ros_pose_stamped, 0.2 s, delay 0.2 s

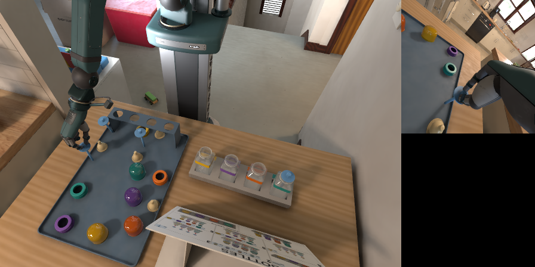R 610 -178 112, 3 -1 -100, 94 -33 3, 1, tips 15 34 124, 16 58 125, 7 44 71. Base. Camera 983 313 812, -59 -12 -80, -23 97 2
pose: {position: {x: 0.6098, y: -0.1783, z: 0.1120}, orientation: {x: 0.817, y: 0.577, z: 0.010, w: 0.013}}
gripper: {position: 0.0015}
thumb: {thumb_x: 0.0152, thumb_y: 0.0345, thumb_z: 0.1240}
index: {index_x: 0.0163, index_y: 0.0583, index_z: 0.1253}
middle: {middle_x: 0.0066, middle_y: 0.0436, middle_z: 0.0712}
base: {forward: 0.0000, left: 0.0000, turn_left: 0.000}

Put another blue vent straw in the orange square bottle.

pose: {position: {x: 0.6111, y: -0.1678, z: 0.1349}, orientation: {x: 0.812, y: 0.584, z: 0.011, w: 0.013}}
gripper: {position: 0.0004}
thumb: {thumb_x: 0.0159, thumb_y: 0.0452, thumb_z: 0.1204}
index: {index_x: 0.0177, index_y: 0.0486, index_z: 0.1217}
middle: {middle_x: 0.0064, middle_y: 0.0437, middle_z: 0.0673}
base: {forward: 0.0002, left: 0.0000, turn_left: 0.000}
